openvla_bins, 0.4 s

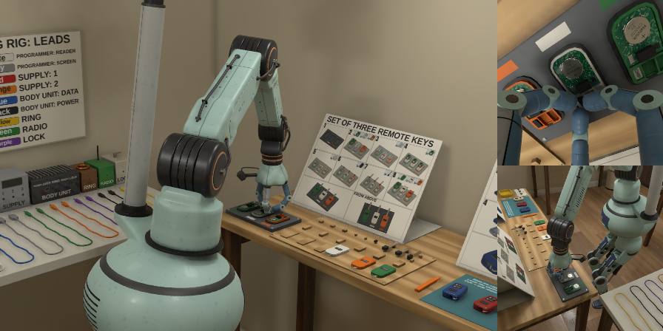R 65 134 2105, -1 95 30, 32 -28 90, 8, tips 0 -12 133, 11 6 133, -10 6 133. Base. Camera 770, 2 -95 -30

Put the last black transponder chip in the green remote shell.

128 123 127 128 128 128 22 128 128 128 128 128 128 128 128 128 128 128 128
